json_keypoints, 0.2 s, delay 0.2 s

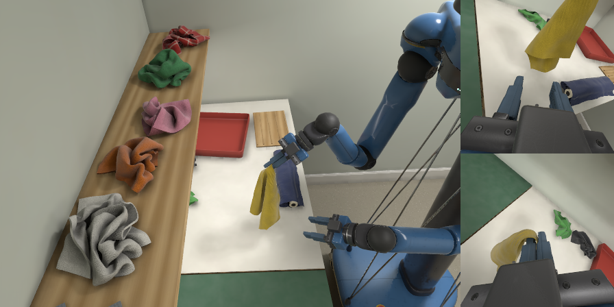R 573 7 1078, 81 23 -53, 53 -66 53, 5. L 447 131 910, 78 -48 -40, -42 -87 24, 45. Base. Camera 630 775 1855, 6 -73 -68, -100 -1 -8
{"right": {"points": [474.9, -21.4, 1141.2, 565.9, 15.1, 1070.8, 579.5, -1.7, 1084.3]}, "left": {"points": [353.1, 188.7, 957.8, 433.0, 102.3, 917.8, 460.2, 158.9, 902.2]}, "base": [0.0, 0.0, 0.000]}

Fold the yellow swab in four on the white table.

{"right": {"points": [480.3, -14.1, 1148.5, 571.4, 14.9, 1075.3, 580.2, -1.7, 1082.3]}, "left": {"points": [342.7, 169.6, 936.8, 425.7, 85.0, 898.3, 456.1, 145.0, 891.3]}, "base": [0.1, 0.0, 0.000]}
